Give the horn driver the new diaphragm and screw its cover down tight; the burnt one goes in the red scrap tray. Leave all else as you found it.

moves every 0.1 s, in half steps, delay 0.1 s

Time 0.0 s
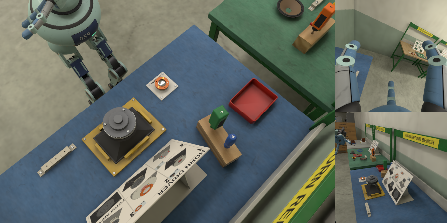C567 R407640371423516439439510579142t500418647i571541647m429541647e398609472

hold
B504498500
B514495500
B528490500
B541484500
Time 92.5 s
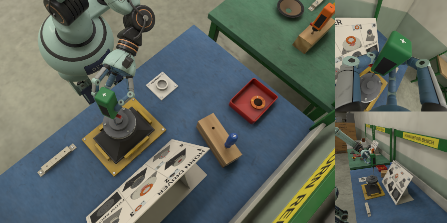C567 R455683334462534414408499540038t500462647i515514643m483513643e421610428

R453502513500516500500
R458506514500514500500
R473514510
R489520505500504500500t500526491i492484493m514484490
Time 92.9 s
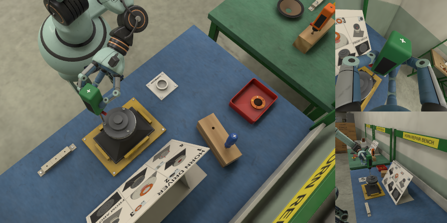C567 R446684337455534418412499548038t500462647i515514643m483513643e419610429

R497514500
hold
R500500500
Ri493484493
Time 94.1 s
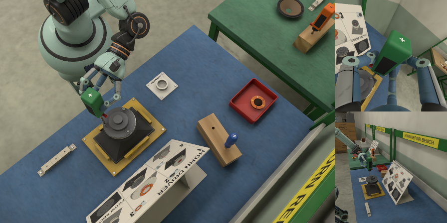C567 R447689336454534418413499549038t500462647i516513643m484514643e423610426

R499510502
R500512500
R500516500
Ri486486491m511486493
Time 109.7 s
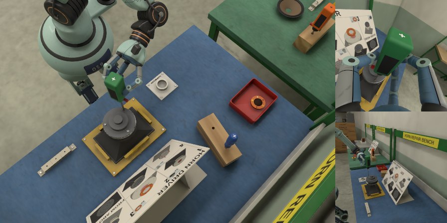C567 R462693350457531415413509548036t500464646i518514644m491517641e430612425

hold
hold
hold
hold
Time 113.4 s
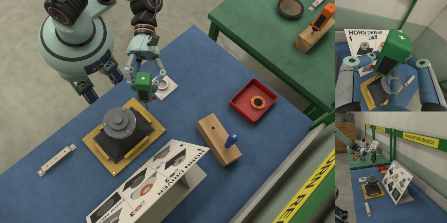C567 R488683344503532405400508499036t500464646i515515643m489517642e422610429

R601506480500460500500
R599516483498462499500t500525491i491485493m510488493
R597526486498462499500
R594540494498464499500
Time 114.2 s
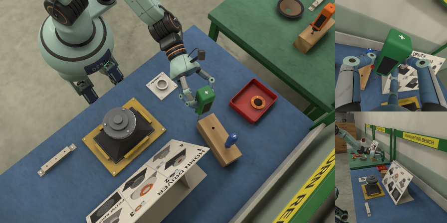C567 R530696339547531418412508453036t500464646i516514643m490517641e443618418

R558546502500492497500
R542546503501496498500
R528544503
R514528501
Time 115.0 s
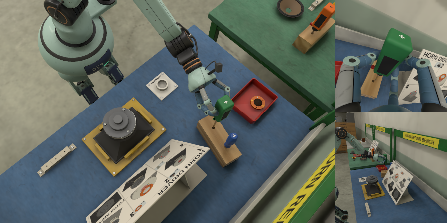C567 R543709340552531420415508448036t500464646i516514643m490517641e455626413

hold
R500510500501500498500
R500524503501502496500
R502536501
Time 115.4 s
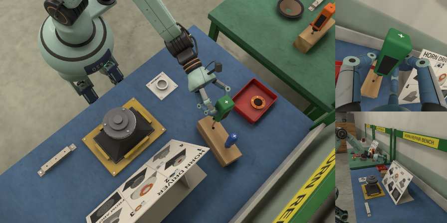C567 R543711340552531420415509448036t500464646i517514644m491518641e457627413

R502542501
R500554500
R498558499
R498554499
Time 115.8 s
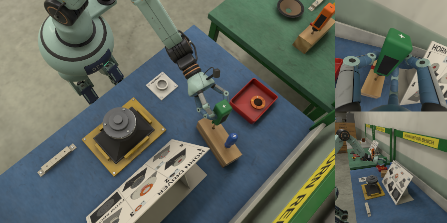C567 R543721340552530420415510449036t500464646i517514644m490517641e463633409

R499544502t499519494i491491495m507492496
R499526502t500507499i498495499m502497499
Rt500499500i501500500m499500500
Rt500497500i503501500m497501500
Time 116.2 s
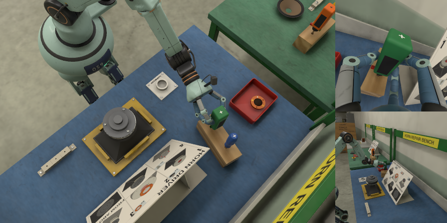C567 R543729340552530420415510449037t500463647i517515644m490518642e466637408

Rt500495500i505502500m496502500
Rt500492500i517506502m481507503
Rt500492500i517505502m479503504
Rt500498500i513504502m482501504
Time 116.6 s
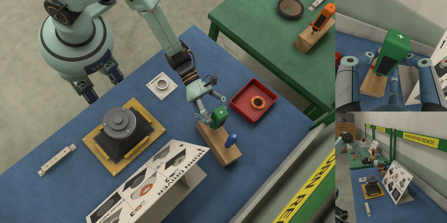C567 R543729340552530420415510449054t500456647i526518645m480522643e466637408

Rt500504500m490498502
Rm495499501
Ri501500500
hold
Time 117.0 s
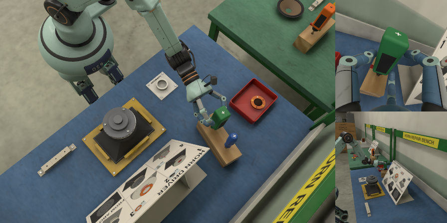C567 R543729340552530420415510449066t500458647i535521647m466521646e466637408

hold
R491500516t500491500i508504500m491504500
R481500533
R471494546i507504500
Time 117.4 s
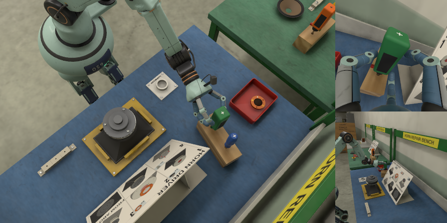C567 R542729343552530420415510449073t500454647i538522647m462522646e466635409

R466490554502500501500t500496500i504502500m496502500
R463482557504500505500t500487500i512507500m488507500
R461474553505500506500
R459464549509500511500
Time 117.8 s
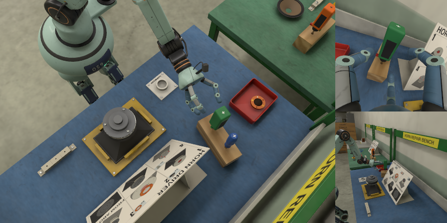C567 R534726354551532421415509449096t500443647i548528647m452528647e459628416

R457456545511498515500
R457452545513498517500i502501500
R457454545513500517500
R459452547513500517500
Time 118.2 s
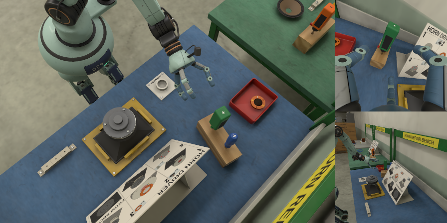C567 R524717365548544424415504448109t500438647i554531647m446531646e442617424

R461456543511498515500
R476472527509498509500
R494492508505500504500
R501500498
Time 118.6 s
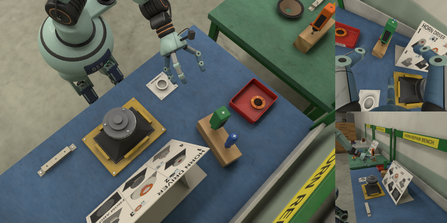C567 R517710372545552428415500447109t500437647i555531647m446531646e431612428

hold
hold
hold
hold
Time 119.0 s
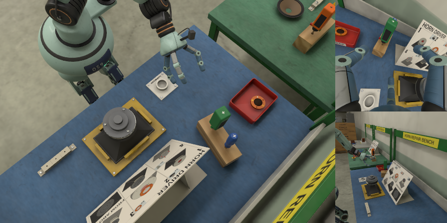C567 R517710372544553428415500448109t500437647i555531647m446531646e431612428

hold
hold
hold
hold
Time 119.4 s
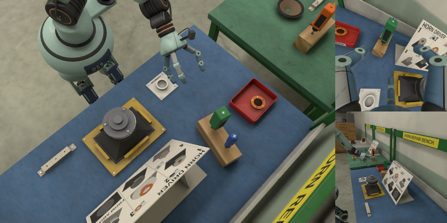C567 R517710372544553428415500448109t500437647i555531647m446531646e431612428

hold
hold
hold
hold
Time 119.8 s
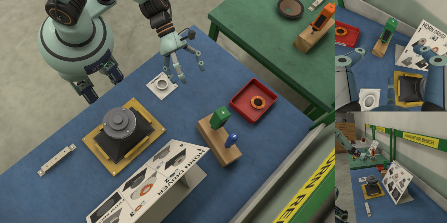C567 R517710372544553428415500448109t500437647i555531647m446531646e431612428

done
